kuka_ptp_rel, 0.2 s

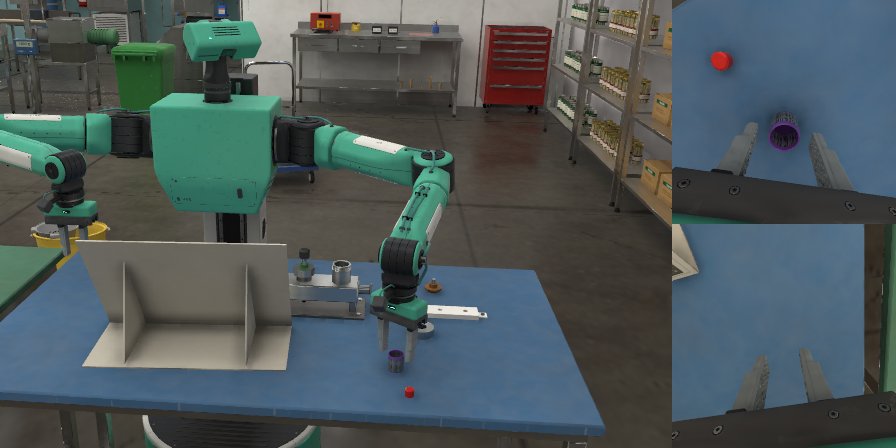R joints 104 65 -104 132 -87 84 -113, 422 -271 971, 0 1 -100, 0 -100 -1, 33. L joints 88 57 -100 73 92 -79 -20, 663 501 885, 1 0 -100, -58 -81 -1, 55. Torso joints 614. Base. Camera 1963 462 1634, -94 -7 -34, -8 100 2

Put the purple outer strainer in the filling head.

L: PTP_REL {A1 -0.22, A2 -0.03, A3 0.02, A4 -0.08, A5 -0.05, A6 0.19, A7 -0.04}
